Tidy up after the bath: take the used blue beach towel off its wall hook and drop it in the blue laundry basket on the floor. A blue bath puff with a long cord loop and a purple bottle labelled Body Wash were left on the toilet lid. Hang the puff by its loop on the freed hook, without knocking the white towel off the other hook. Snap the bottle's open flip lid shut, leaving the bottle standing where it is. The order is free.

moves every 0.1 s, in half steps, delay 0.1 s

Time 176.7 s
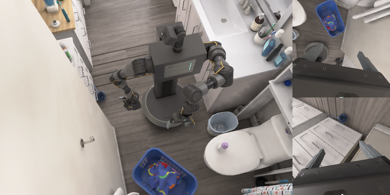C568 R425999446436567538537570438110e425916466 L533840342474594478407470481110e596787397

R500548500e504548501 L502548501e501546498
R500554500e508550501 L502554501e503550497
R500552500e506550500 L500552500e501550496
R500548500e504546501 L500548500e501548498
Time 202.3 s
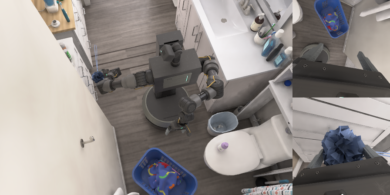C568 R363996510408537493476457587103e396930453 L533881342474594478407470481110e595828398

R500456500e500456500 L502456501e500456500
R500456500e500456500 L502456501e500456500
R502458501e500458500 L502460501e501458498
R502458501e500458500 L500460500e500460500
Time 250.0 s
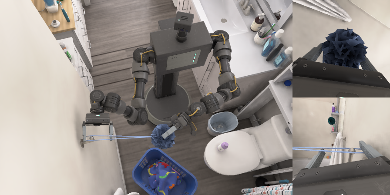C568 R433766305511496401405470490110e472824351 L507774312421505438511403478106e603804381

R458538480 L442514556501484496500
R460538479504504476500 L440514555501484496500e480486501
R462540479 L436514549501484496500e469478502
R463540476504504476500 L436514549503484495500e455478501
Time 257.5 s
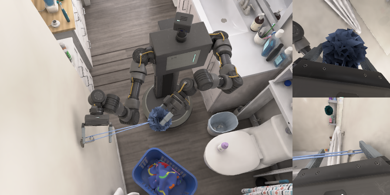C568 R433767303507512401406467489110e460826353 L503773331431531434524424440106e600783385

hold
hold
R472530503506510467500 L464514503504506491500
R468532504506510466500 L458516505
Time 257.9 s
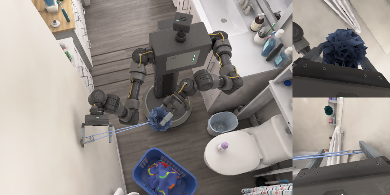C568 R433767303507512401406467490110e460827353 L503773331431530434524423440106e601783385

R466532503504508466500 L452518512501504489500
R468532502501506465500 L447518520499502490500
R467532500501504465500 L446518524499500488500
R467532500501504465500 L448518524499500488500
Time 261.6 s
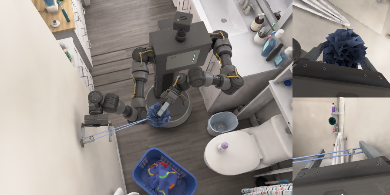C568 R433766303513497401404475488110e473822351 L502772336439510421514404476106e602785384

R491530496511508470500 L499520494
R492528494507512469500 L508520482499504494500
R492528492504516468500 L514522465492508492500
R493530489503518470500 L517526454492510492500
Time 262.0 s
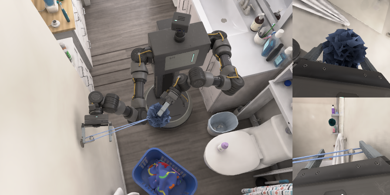C568 R433766303512494401403477489110e476822351 L502771335438510422513403478106e606786384

R493532489505518472500 L520532449493510496500
R493536487506516476500 L518540448495510497500
R491538488509514477500 L520544448496510493500
R489540488515510478500 L510546460500506492500
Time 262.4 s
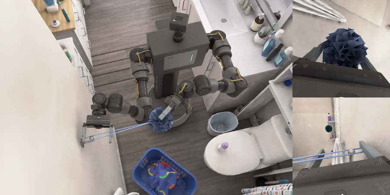C568 R433765303503483402402482500110e490819352 L504769328432502427510401489105e613792383

R486542487 L501544473506502490490
R484544487 L492542484508502490500
R482544486 L486544487
R482544486 L486542487
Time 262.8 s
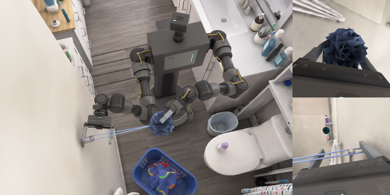C568 R432765303499481402402482504110e493818352 L505770325430499429510401492105e614794383

R482544486 L484542487
hold
R482544486
R480544487
hold
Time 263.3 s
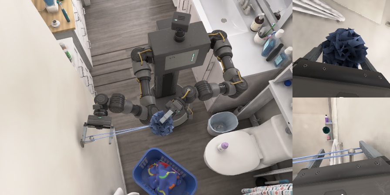C568 R432765303499482402402481504110e492817352 L505770325430499429510401492104e613794383

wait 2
L484542486
R482544486 L486542485
hold
R480544487
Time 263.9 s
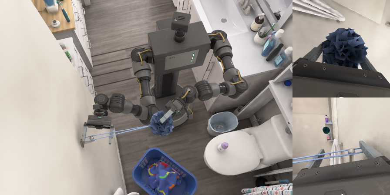C568 R432765303499482402402482504110e493817352 L505770325430499429510401492104e613794383

R482544486521500476500 L484542486
R483546484528498480500 L481542484
R485548481535496483500 L477542483510504489500
R484552477540494486500 L473544482511504487500
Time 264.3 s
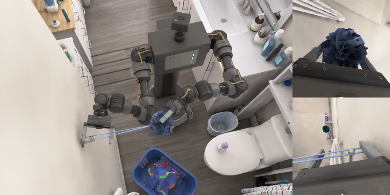C568 R432765303499485401402481504110e490820352 L505770325430499429511401492104e613794383

R485554473542494485500 L470546479513504486500
R486556470540494486500 L469550475
R486556469536494480500 L468546465513508484500
R486556469532498473500 L470538448512516482500
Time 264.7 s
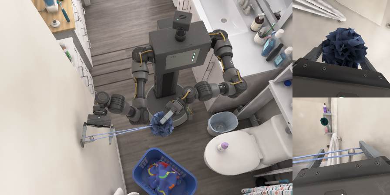C568 R432766303498497400404473503110e475828352 L505772325429499429513402489103e611796382

R482554470526504466500 L471532435512520481500
R481554468522508463500 L468532432510522481500
R480554470520506464500 L464534433510520483500
R480554470520506464500 L463534435510520481500
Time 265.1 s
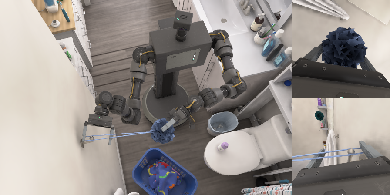C568 R432767302489504401405471509110e462834354 L506772316421502439511402483103e610797382

R480556472520502464500 L463534445508516482500
R485554473 L465534461
R489554474518492464500 L471532476
R494552475 L479532481504500483500
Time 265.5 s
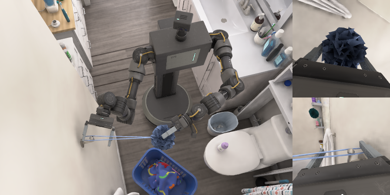C568 R431767302483507402406470514110e454836357 L506772310416503445510403479103e606796382

R497552474 L484532479
hold
hold
R495552474 L483530482
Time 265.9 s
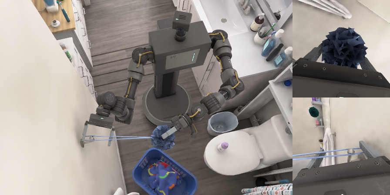C568 R431767302483508402406470514110e452836357 L506772310417504445510403479103e607796382

L485530481502500483500
hold
R497552474
R498552476520494466500 L483528484506502484500
R496552478525494467500 L482526486511502487500
R497552480528496466500 L480524487517502487500
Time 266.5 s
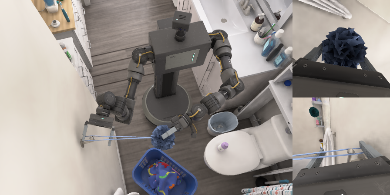C568 R431767302484509402406470513110e451836357 L506773310417504445510403478103e607796382

R497552482528496464500 L477522489520502491460
R497550482524496463500 L479522491518502491460
R488510486500500500500 L488508486500500500460
R490510484498500499500
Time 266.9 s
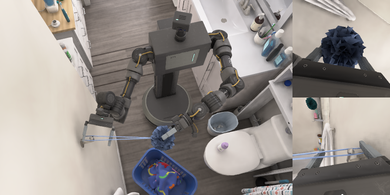C568 R431768302482518403407466511110e445833359 L507773310416512446506405469095e606792383

R490508486 L490502484
hold
L488500501500498498500
hold
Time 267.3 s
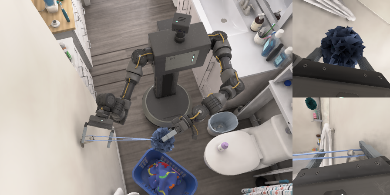C568 R430768300481516403408464512110e445833359 L507774308416511447507405471095e607793383

R499506502498498499500 L492502500
R506506507496494507500 L496500499
R508504508494492508500
hold
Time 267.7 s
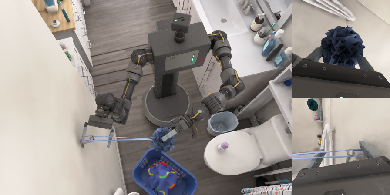C568 R431768301483514402408463510110e448834358 L507773308416511446506405471095e607792383

hold
hold
R496502501
hold
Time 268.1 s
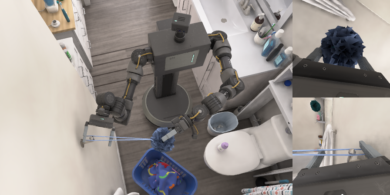C568 R432768302485512402408461509110e450835358 L507773308416511446506405471095e607792383

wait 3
R496504499
R493506498
hold
L496500499
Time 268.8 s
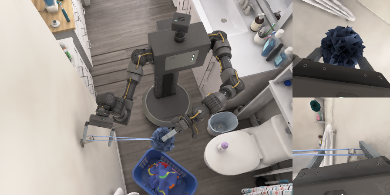C568 R431768302485512402408461509110e450835358 L507773308416511446506405471095e607792383

hold
hold
R495510497499502494500 L498502499
R497514497498502490500 L498502500
R495516495496500483500 L494504500
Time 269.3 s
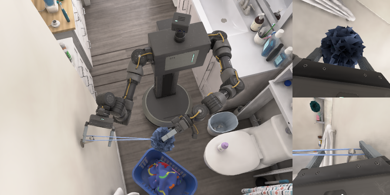C568 R431768301484511402408461510110e450835358 L507773308416511446506405471095e607792383

R493522496497500472500 L489506499500500498500
R488528495500500467500 L483510496
R486536493502500467500 L478514495499500496500
R483540492505500470500
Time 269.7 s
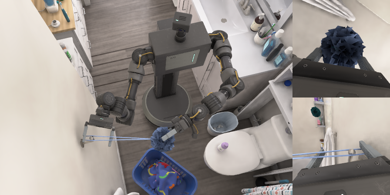C568 R432767301486507401406469511110e454835356 L507773308417511446506405471095e606792383

hold
hold
R484540494507502469500 L476510494
L476510494
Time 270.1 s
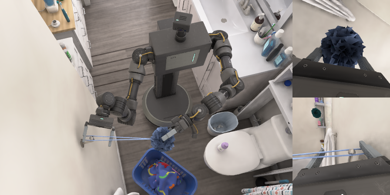C568 R432767301486506401406469511110e456836356 L507774309417511446507405471095e606792383

R483508492501500498500 L483504492500500498500
hold
R485506491 L486502493
R490508494501502487500
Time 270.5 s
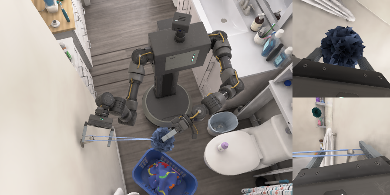C568 R431767301487505401407465511110e458836356 L507774308417511446507405471095e606793383

hold
L483504498
R493506498505500505500 L486502502
R500502500507500519500 L489498507
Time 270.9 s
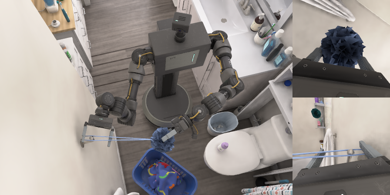C568 R431767301486505401406467511110e457836356 L507774308417511446507405471095e606793383

R500498502507502519500 L492496508
R501498504502500510500 L492498508500500500500
hold
hold
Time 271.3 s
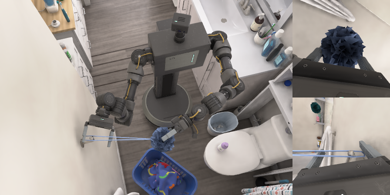C568 R431767301485508401410457510110e453835357 L507774308417511445507405471095e608793383

hold
hold
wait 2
R497498503
hold
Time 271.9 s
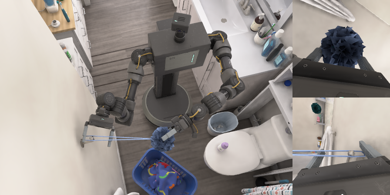C568 R431767301485507401410457510110e454835357 L507773309417511445507405471095e608793383

hold
hold
R498506500500502494500 L495498503
R500510502499502488500 L497496505500500500500
R498512500500500485500
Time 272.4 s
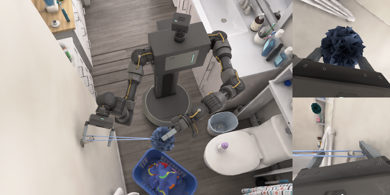C568 R431767301485508401410458511110e453835357 L507773309417511445507405471095e608793383

R498510499501500487500 L496500501
R497510497501500487500 L494502500
R497514497501500487500 L493502498
R497518495503500487500 L493504496
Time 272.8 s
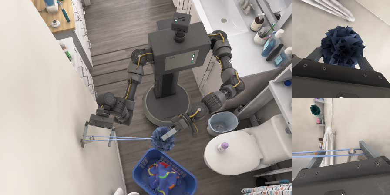C568 R432768301485508401407465511110e453836357 L507773309417511445507405471095e608792383

R497520495504500484500
R496522493504498484500 L491506496501500498500
R494526493504498484500 L490506494
R494526491504500484500
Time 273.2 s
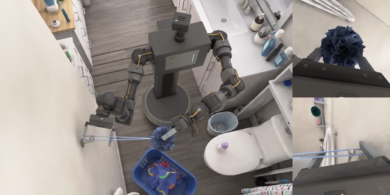C568 R432767301486508401406468511110e454835356 L507773309417511445507405471095e607792383

hold
hold
R497530488506500482500 L494508491
R498532486507500480500 L498510490
R502534483509500477500 L503512489503498497500
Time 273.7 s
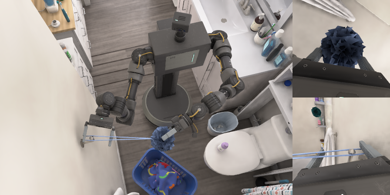C568 R432767302487507401406468511110e455835356 L507773309417511445507405470095e607792383

R504536483508498475500 L508514490
R504536483508496473500 L509516496505494497500
R506538482509494471500 L509516504507492496500
R508538483511492470500 L508516516509488496500
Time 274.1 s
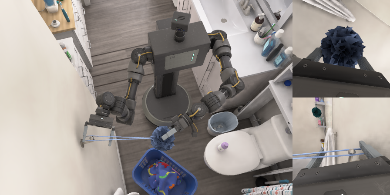C568 R432767302488507401406469510110e456835356 L507774310418512444507405470095e608793383

R508538483511490470500 L507516527509484496500
R511536485513488470500 L505514536509484496500
R509536485513490472500 L505510536507486496500
R506536482 L501510520505492497500
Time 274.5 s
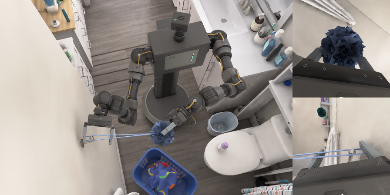C568 R432768302496508400405468501110e460832354 L507774317424515437511407466094e610793383

R501536481 L497510503
R495536481511504470500 L490510494
R491538482 L480510495501504498500
R487540481 L473510492501506498500
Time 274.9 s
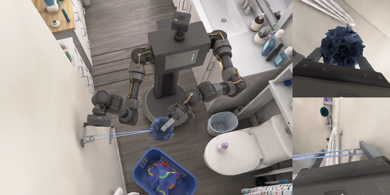C568 R433768302499509400405469498110e461831354 L506774321427516434512407464094e609792383

R484540479513506470500 L470510487501508498500
R480542480515512471500 L468510471503514497500
R479542481517516471500 L467512453505520497500
R477544481515518471500 L467516444505524497500
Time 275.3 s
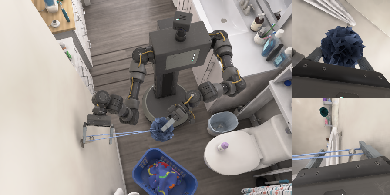C568 R433768302498510401405469499110e460831354 L506773319425516436511408463094e608791383

R477544483515516471500 L463516445505522497500
R476544486515514469500 L462516448505522495500
R476544488515512469500 L461514452505520495500
R481544488 L464514466
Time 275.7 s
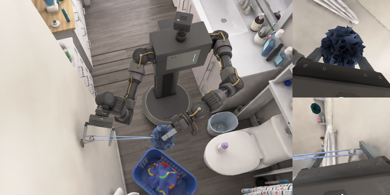C568 R432768301486513402405469510110e450834357 L507773309416517448507409459094e602789384

R485542489 L471516483
R489540488 L477514491
R491540488 L483514490499500494500
R493540487 L485514491
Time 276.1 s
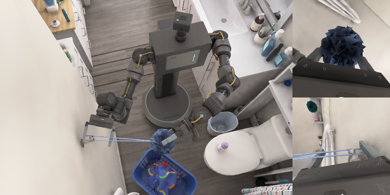C568 R431768301482515403406469512110e447834358 L507774306414518452505410457094e598787384

hold
R491540488 L483512492
hold
hold
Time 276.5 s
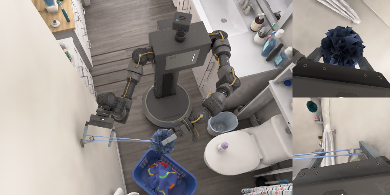C568 R431768301482515403406469512110e447834358 L507774306414518452505410457094e599787384

R495540489511496470500 L488514501501498496500
R498538490511494470500 L493514514503492495500
R500538492511490472500 L495512528505488495500
R500536492511490472500 L493510539507486494500
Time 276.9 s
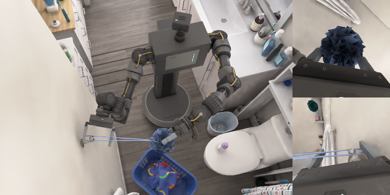C568 R432768302484516402406468510110e447833358 L507774308416519449506411456094e602788384

R502536491511490472500 L492510543507486496500
R500536492510492475500 L489510546508486498500
R500534492510492475500 L485508545508486498500
R498534490510494475500 L482504544508488498500
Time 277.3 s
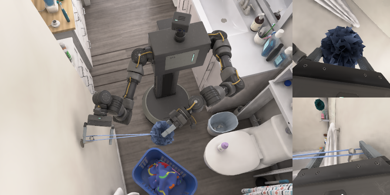C568 R432769302494518402405468500110e452831356 L507775317423522441511413453094e607790383

R495532489 L480504526506494499500
R491530488 L481506505502502500500
R491508490506512482500 L486502479503510503500
R500502498507518486500 L499500463503516505500
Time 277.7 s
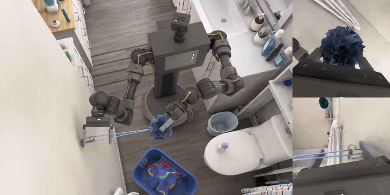C568 R431773302501521402404472493110e454831356 L504775322427526437512414450094e606788384

R506500500509520487500 L505500455503520505500
R504500501507518488500 L504502451503520505500
R500502500507516488500 L497504449503520503500
R498504500507514488500 L496502452502516501500
